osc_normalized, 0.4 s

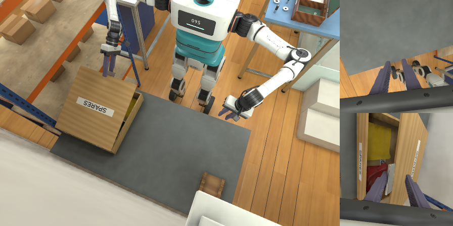R 518 -371 1028, 69 3 -72, 72 4 69, 48. L 474 319 1013, -1 -26 -97, 0 -97 26, 30. Base. Camera 962 261 1983, -36 -19 -91, -44 90 -2

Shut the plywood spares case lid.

[-0.090, -0.010, -0.304, 0.001, 0.011, 0.000, 0.25, 0.000, 0.000, 0.000, 0.000, 0.000, 0.000, 0.53, 0.000, 0.000, 0.000]
